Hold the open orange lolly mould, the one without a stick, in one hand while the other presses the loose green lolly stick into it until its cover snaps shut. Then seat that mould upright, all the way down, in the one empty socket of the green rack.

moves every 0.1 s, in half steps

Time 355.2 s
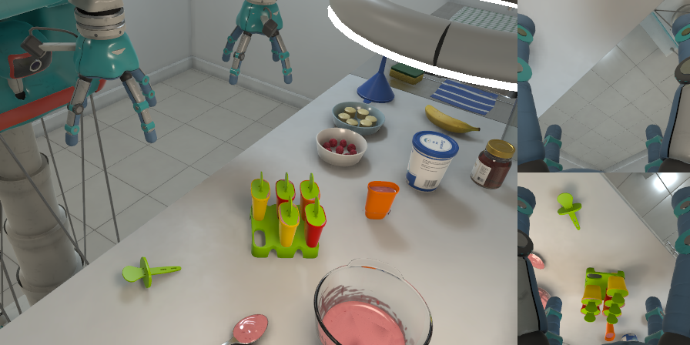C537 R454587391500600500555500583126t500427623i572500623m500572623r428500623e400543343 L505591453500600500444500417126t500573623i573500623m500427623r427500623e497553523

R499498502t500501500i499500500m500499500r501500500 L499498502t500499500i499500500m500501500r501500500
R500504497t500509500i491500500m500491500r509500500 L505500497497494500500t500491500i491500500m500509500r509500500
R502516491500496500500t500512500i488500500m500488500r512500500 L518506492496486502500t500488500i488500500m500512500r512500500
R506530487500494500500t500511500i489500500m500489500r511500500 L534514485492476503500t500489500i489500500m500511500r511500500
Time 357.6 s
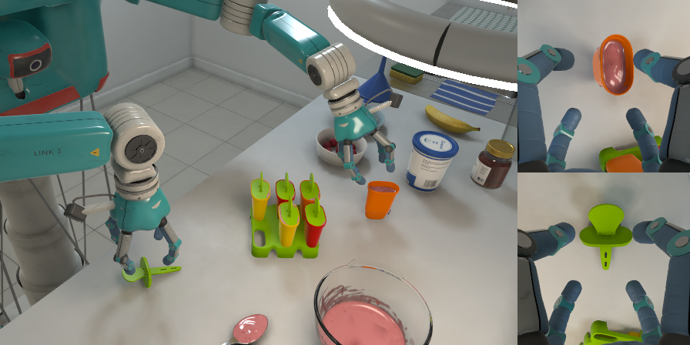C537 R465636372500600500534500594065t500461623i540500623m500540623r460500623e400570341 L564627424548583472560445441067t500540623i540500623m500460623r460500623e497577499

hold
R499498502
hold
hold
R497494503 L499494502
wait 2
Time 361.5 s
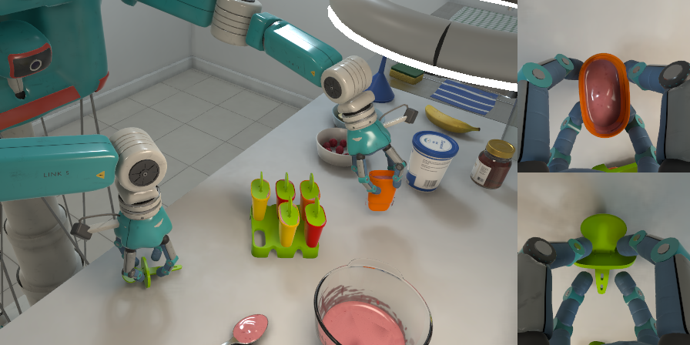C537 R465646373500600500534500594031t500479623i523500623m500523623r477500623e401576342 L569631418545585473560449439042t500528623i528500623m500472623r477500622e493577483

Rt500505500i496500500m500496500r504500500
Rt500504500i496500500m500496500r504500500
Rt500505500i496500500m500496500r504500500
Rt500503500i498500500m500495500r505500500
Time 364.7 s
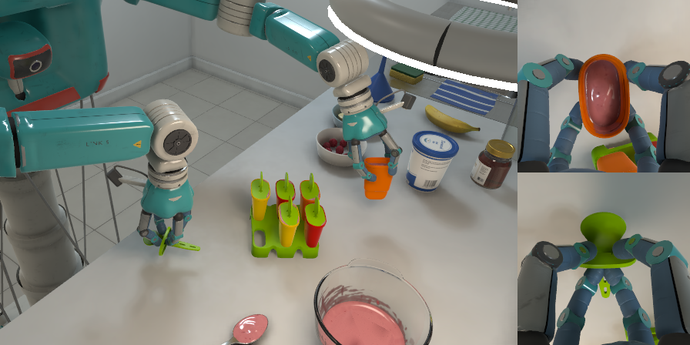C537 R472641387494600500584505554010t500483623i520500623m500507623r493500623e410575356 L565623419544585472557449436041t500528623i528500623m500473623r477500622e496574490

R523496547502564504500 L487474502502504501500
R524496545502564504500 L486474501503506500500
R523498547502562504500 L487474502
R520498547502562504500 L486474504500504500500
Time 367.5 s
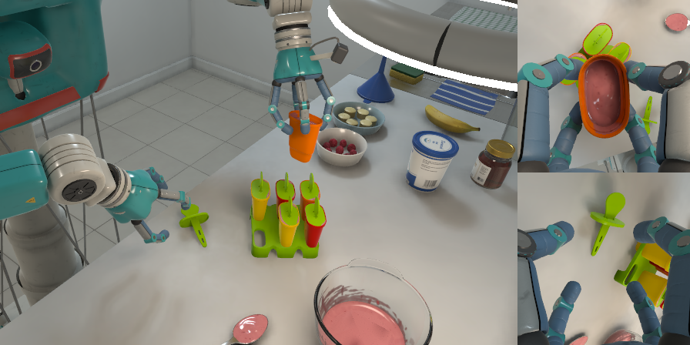C537 R468630390541572556589456492067t500460623i540500623m500541623r459500623e380590329 L524597409518588455495455411041t500527623i528500623m500473623r477500622e498563503

R465488467540476463500 L428498479501538498500
R465488467543476466500 L428498479501538498500
R465488470545476467500 L426502478500536500500
R467486471546476469500 L423502478500536500500
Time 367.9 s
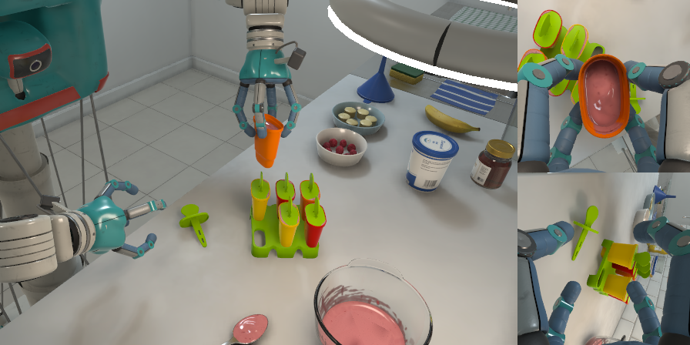C537 R461626383543538582577438488067t500459623i540500623m500541623r459500623e365606331 L508597404506588452470456415041t500527623i528500623m500473623r477500622e498564501

R467486471548474470500 L419506480500538500500
R467486471548476473500 L419508480501538498500
R471488475545478479500 L417512480500538500500
R474490478539480483500 L412514479500538500500
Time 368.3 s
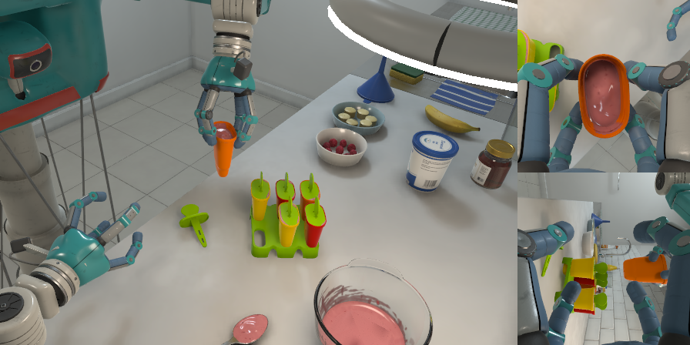C537 R454623377532499595567430477067t500459623i540500623m500541623r459500623e366616339 L490600399493588453447457427041t500527623i528500623m500473623r477500622e498567496

R481492486528486490500 L409518479500536500500
R488492492518492495500 L409518479500536500500
R493494496508496497500 L411518480500536500500
L418516481500532500500
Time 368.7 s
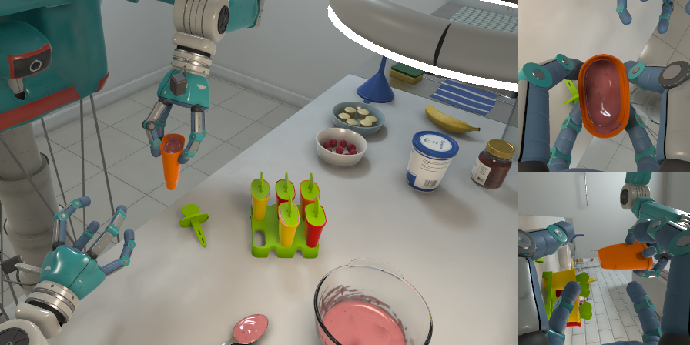C537 R451622374524483595565430471067t500459623i540500623m500541623r459500623e369618342 L470604395480588457429457444041t500527623i528500623m500473623r477500622e496570488

L431514485500528500500
L442510487500522500500
L455506490500516500500
L467504495500512500500
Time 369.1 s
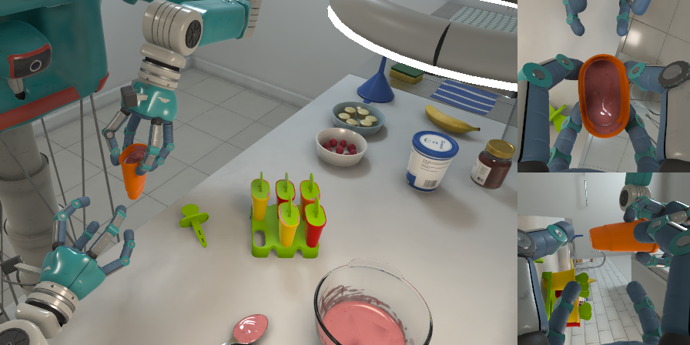C537 R451622374524483595565430471067t500459623i540500623m500541623r459500623e369618342 L457607392473588461420457457041t500527623i528500623m500473623r477500622e493572481

L483502498500508500500
hold
L499496502
hold
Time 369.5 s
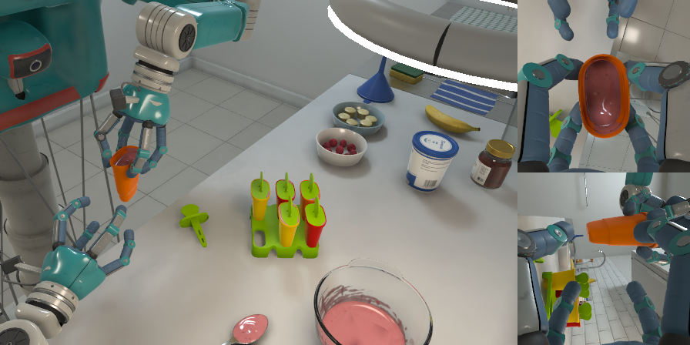C537 R451622374524483596565430471067t500459623i540500623m500541623r459500623e369618342 L455608391472588462419457460041t500527623i528500623m500473623r477500622e493573479

hold
hold
hold
hold
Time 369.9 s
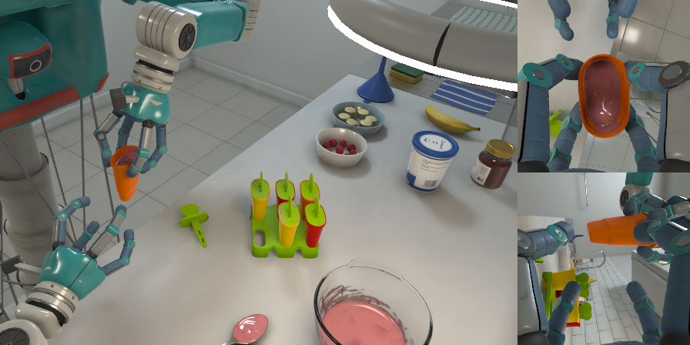C537 R451622374524483596565430471067t500459623i540500623m500541623r459500623e369618342 L455608391472588462419457460041t500527623i528500623m500473623r477500622e493573479

hold
hold
hold
R501490520499500502500t500503500i497500500m500497500r503500500
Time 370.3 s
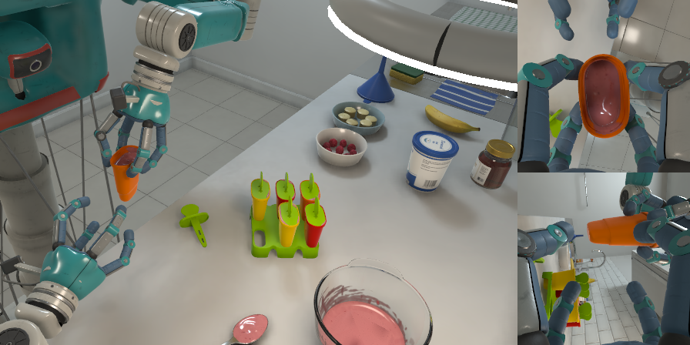C537 R451622374524483596565430471067t500459623i540500623m500541623r459500623e369618342 L455608391472588462419457460041t500527623i528500623m500473623r477500622e493573479

R507484538498500506500i496500500m500495500r505500500
R509484545498500506500t500509498i487500498m500487498r513500498
R508486542497500503500t500501500i498500500m500498500r502500500e499502502
R507488538t500508499i490500498m500490498r510500498e502500501
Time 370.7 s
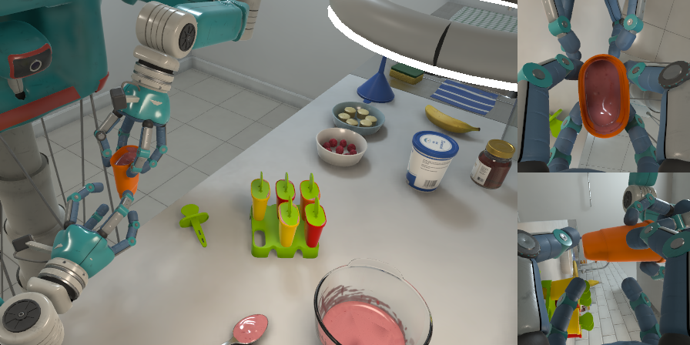C537 R453619383525485596568432472053t500466622i532500622m500532622r467500622e368619343 L455608391472588462419457460041t500527623i528500623m500473623r477500622e493573479

R506490535t500499501i503500501m500503501r497500501
R506492532
R506492527
R502494515
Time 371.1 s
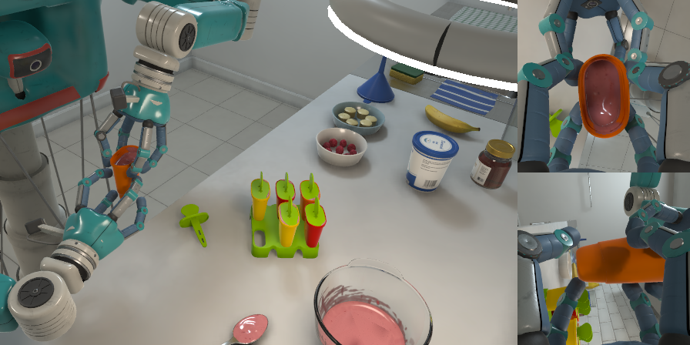C537 R455618389525486596568432472056t500465623i534500623m500534623r466500623e369620344 L455608391472588462419457460041t500527623i528500623m500473623r477500622e493573479

hold
hold
R499498502t500504500i496500500m500496500r504500500
Rt500512500i488500500m500488500r512500500
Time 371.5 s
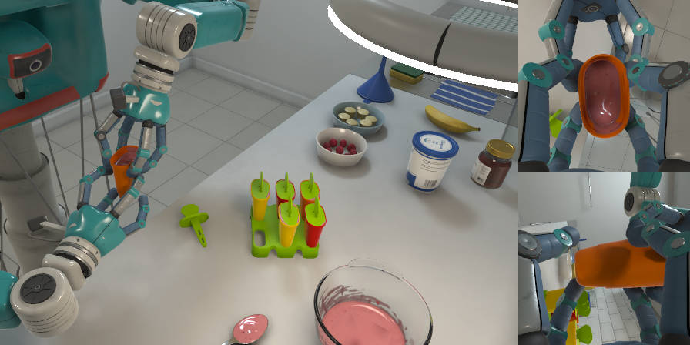C537 R455618390525486596568432472055t500466623i535500623m500535623r465500623e369620345 L455608391472588462419457460041t500527623i528500623m500473623r477500622e493573479

Rt500512500r512500500
Rt500512500i488500500m500488500r512500500
Rt500512500i488500500m500501500r512500500
Rt500512500i500500499r512500500
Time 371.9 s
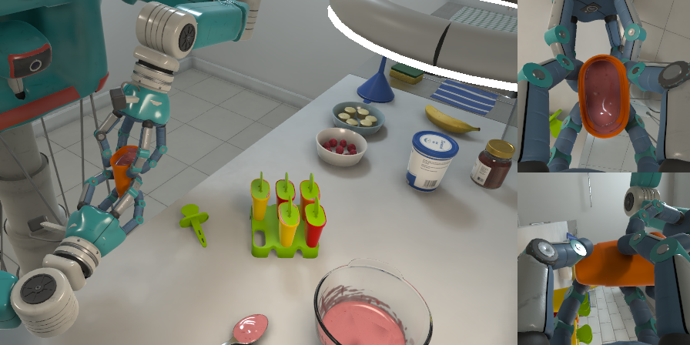C537 R455618390525486596568432472033t500480624i524500624m500527624r479500624e369620345 L455608391472588462419457460041t500527622i528500623m500473623r477500622e493573479

Rt500501499i497500498m500495498r508500499
Rt500505496i487500494m500482494r510500494
Rt500512492i478500490m500474489r518500488
Rt500517490i474501487m500471486r523501485
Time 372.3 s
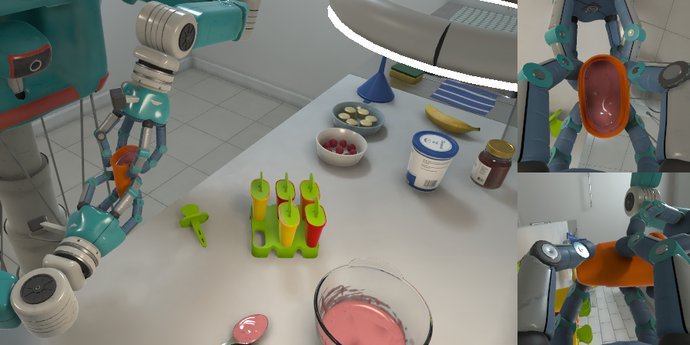C537 R455618390525486596568432472030t500482623i522500623m500525623r481500623e369620345 L455608391472588462419457460041t500527622i528500623m500473623r477500622e493573479

hold
Ri475501487m500473487r522501487
Rt500515492i475501487r522501487
Ri475501487r522501487
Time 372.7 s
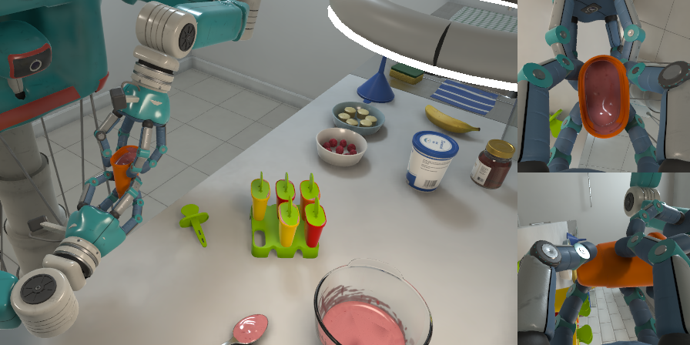C537 R455618390525485596568432472029t500483622i522500623m500525623r482500622e369620345 L455608391472588462419457460041t500527622i528500623m500473623r477500622e493573480

hold
Lt500494498i489500496m500511496r508500497
Lt500498499i496500499m500504499r503500499
Lt500501500i501500500m500499500r499500500
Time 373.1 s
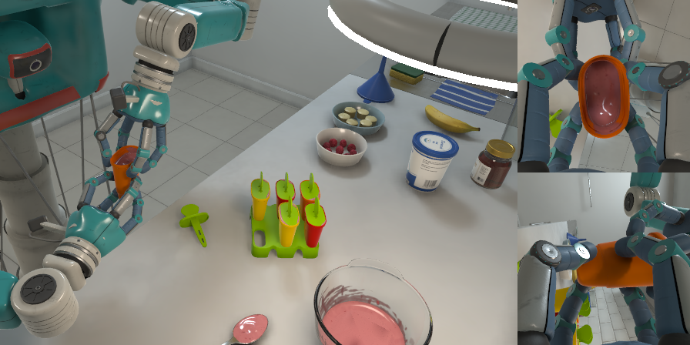C537 R455618390525485596568432472029t500483622i522500623m500525623r482500622e369620345 L455608391472588462419457460041t500528622i528500623m500473623r476500622e493573480

Lt500502500i502500500m500498500r498500500
Ri475501487m501473487r522501487 Lt500503500i503500500m500497500r497500500
Ri475501487m501473487r522501487 Lt500504500i504500500m500496500r496500500
Ri475501487m501473487r522501487 Lt500509500i508500500m500492500r488500500
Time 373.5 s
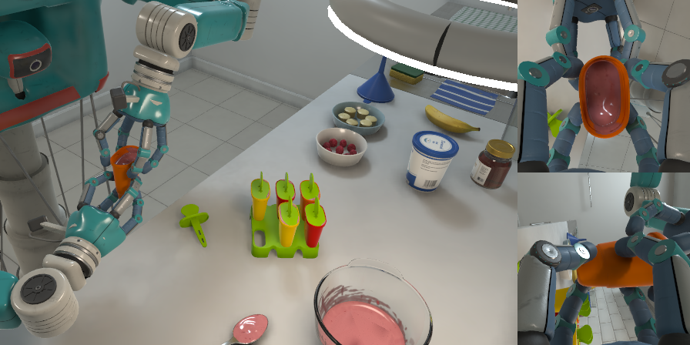C537 R455618390525486596568432472029t500483622i522500623m500525623r482500622e369620345 L455608391472588462419457460048t500531623i531500623m500469623r473500623e493573480

Ri475502487m501473487r522502487 Lt500506501i506500500
hold
Lt500501500r497500500
L499494502
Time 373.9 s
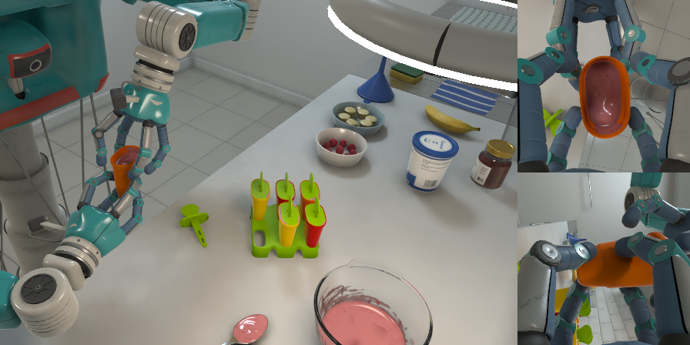C537 R455618390525486596568432472029t500483622i522500623m500525623r482500622e369620345 L455608391472588462419457460061t500537623i537500623m500463623r463500623e493573480

L502476507
L508456515
L514448526497494500500
L516454530494490500500
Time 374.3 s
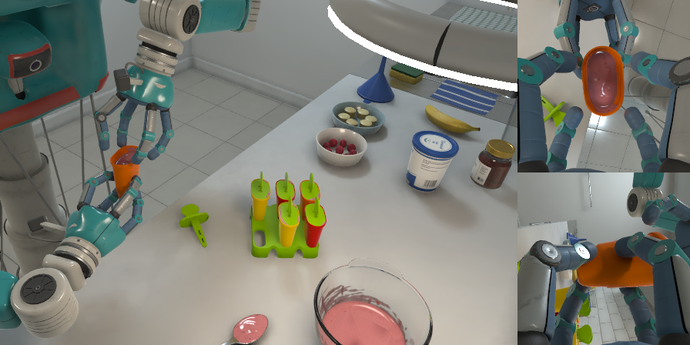C537 R455618390525486596568432472029t500483622i522500623m500525623r482500622e369620345 L457601394472588461420456459061t500538623i537500623m500463623r463500623e494569482

L510472522e512456529
Re498502499 Le508426521
L499494502e501418511
Le495418509
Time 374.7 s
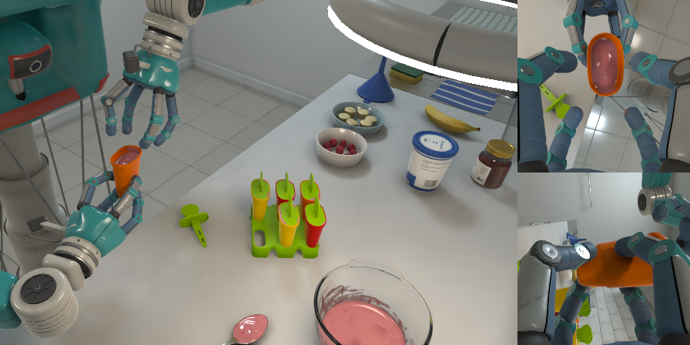C537 R455618390525486596568432472029t500483622i522500623m500525623r482500622e369620344 L459597397473587459421456458061t500538623i537500623m500463623r463500623e496556487

Le489416504
Le484422500
Le480426496
Le477430496
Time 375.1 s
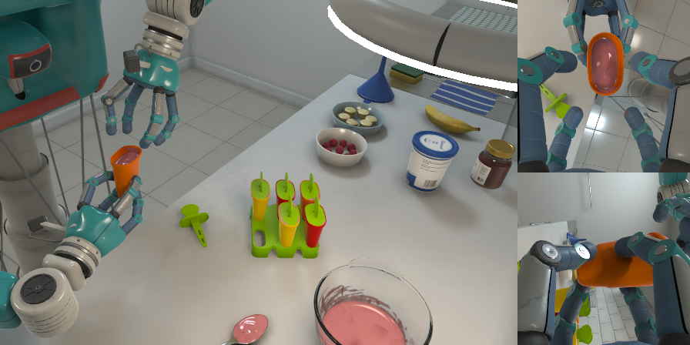C537 R455618390525486596568432472029t500483622i522500623m500525623r482500622e369620345 L459597397473587459421456458061t500538623i537500623m500463623r463500623e493539488

Le473432492
Le470436489
L497496500e467440487
Le466446484
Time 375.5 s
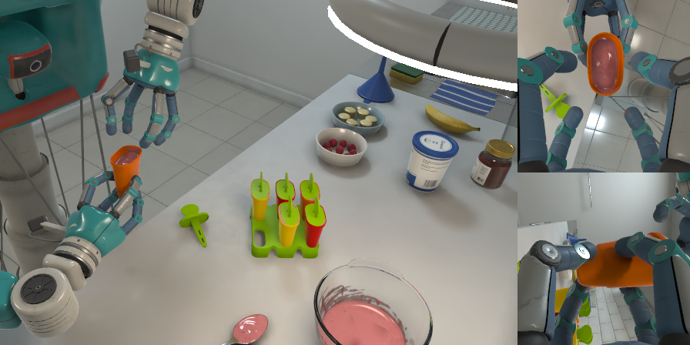C537 R455618390525486596568432472029t500483622i522500623m500525623r482500622e369620345 L459597397473587459421456458061t500538623i537500623m500463623r463500623e486524486

Le465450482
Le465454482
L497498500e465460482
Le465464482
